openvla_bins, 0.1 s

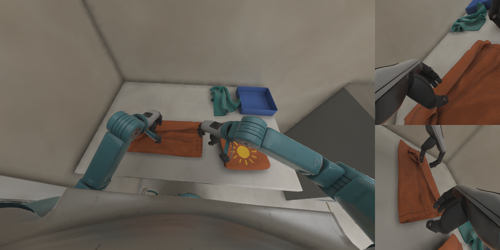R 79 58 533, -4 51 86, -65 -67 37, 34, tips 15 22 125, 21 71 126, 4 71 125. L -137 13 563, 0 49 87, -18 86 -48, 34, tips 15 -23 124, 21 -72 125, 4 -72 125. Base. Head 5 56. Camera 1402, 0 -56 -83

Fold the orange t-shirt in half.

127 131 128 127 122 118 91 128 128 128 128 128 128 128 128 128 137 125 130 127 136 140 89 128 128 128 128 128 128 128 128 128 128 128 128 128 128
